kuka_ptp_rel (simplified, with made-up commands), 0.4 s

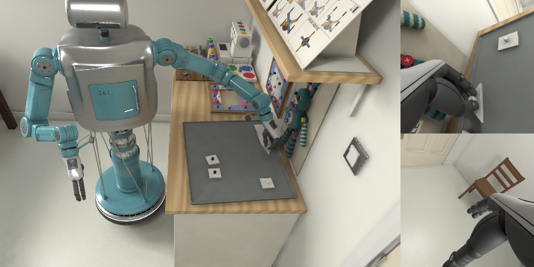R joints 12 26 -26 128 5 -88 36, 422 -185 46, 0 0 -100, 100 0 0, 96, tips 15 -12 123, 21 106 124, 4 106 125. L joints -5 64 17 79 55 -52 15, 418 662 65, 0 0 -100, -87 -49 0, 7, tips 16 -35 124, 24 -56 126, 6 -57 125. Torso joints 312. Base. Camera 1211 4 986, -69 26 -67, 30 95 6

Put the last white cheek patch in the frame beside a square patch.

R: PTP_REL {A1 0.04, A2 -0.02, A3 -0.01, A4 -0.06, A5 0.01, A6 0.00, A7 -0.01}
L: PTP_REL {A1 -17.82, A2 -12.24, A3 18.98, A4 22.61, A5 -22.73, A6 -17.89, A7 32.07}
L: GRIP(0.0)
L: SET_index({index_x 0.5, index_y 1.0, index_z -0.3})
